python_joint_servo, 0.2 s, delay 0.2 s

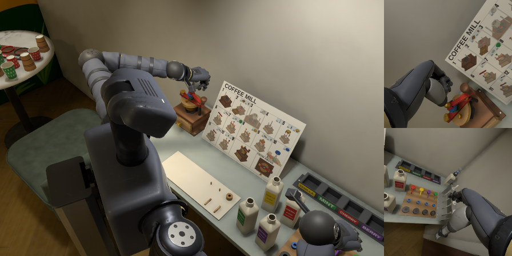R joints 72 84 -53 131 -105 80 -134, 440 -330 1140, 0 0 -100, 100 0 0, 96, tips 15 -12 123, 21 106 124, 4 106 125, -13 107 122, -28 104 102. L joints 48 100 -60 118 44 -41 47, 487 505 1055, 22 23 -95, -97 -7 -25, 0, tips 21 -44 80, 18 -48 124, 6 -43 75, -10 -40 66, -22 -38 60. Torso joints 751. Base. Camera -23 -544 1939, 28 66 -70, 91 -41 -1
right.servo_j([1.263, 1.468, -0.928, 2.284, -1.838, 1.395, -2.331])
right.gripper.move(0.096)
right.move_thumb(0.015, -0.012, 0.123)
right.move_index(0.021, 0.106, 0.124)
right.move_middle(0.004, 0.106, 0.125)
right.move_ring(-0.013, 0.107, 0.122)
right.move_little(-0.028, 0.104, 0.102)
left.servo_j([0.841, 1.738, -1.039, 2.060, 0.775, -0.715, 0.826])
left.gripper.move(0.000)
left.move_thumb(0.021, -0.044, 0.080)
left.move_index(0.018, -0.048, 0.124)
left.move_middle(0.006, -0.043, 0.075)
left.move_ring(-0.010, -0.040, 0.066)
left.move_little(-0.022, -0.038, 0.060)
torso.move(0.751)
base.move(0.000, 0.000, 0.000)

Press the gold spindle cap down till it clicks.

right.servo_j([1.262, 1.466, -0.929, 2.282, -1.841, 1.395, -2.332])
left.servo_j([0.857, 1.895, -1.168, 1.944, 0.875, -0.414, 1.007])
left.move_thumb(0.022, -0.045, 0.080)
left.move_index(0.017, -0.048, 0.125)
